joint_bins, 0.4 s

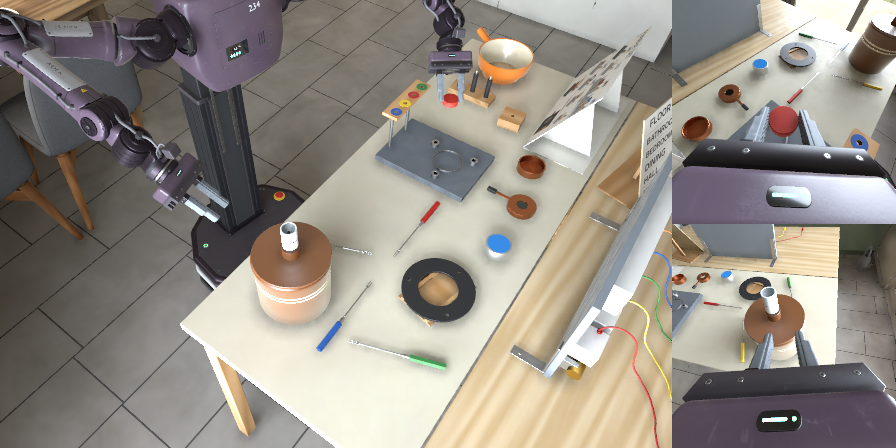R joints 41 118 -50 128 -17 13 -83, 481 -357 1108, 73 35 -59, 44 -90 0, 32. L joints 98 92 -104 105 -34 23 -111, 541 357 1040, 60 -55 -58, -68 -73 -1, 42. Torso joints 745. Base. Camera 1187 -685 1987, -45 43 -78, 69 72 0

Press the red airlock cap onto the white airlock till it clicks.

128 128 128 128 128 128 128 73 130 104 145 154 122 103 159 69 128 128 128 128
